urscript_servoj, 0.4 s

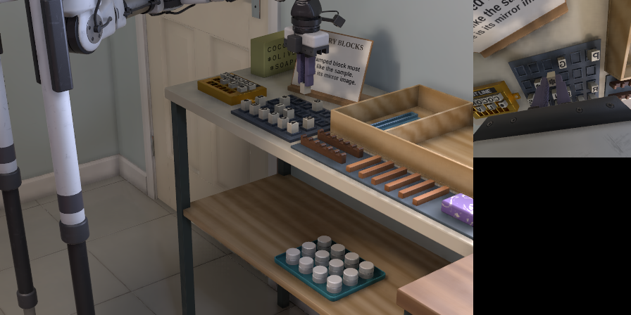R joints -29 90 84 96 90 95 118, 746 -173 84, 0 -1 -100, -8 -100 1, 15. Torso joints 641. Base. Camera -503 -1459 690, 57 71 -41, 77 -63 -2
servoj([-0.5083, 1.5628, 1.4728, 1.6744, 1.5686, 1.6578, 2.0548])
rq_move(220)
set_torso([0.641])
set_base([0.000, 0.000, 0.0000])

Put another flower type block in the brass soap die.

servoj([-0.7854, 1.5552, 1.4590, 1.8312, 1.5529, 1.6764, 2.1741])
rq_move(255)
set_torso([0.638])
set_base([0.000, 0.000, -0.0001])
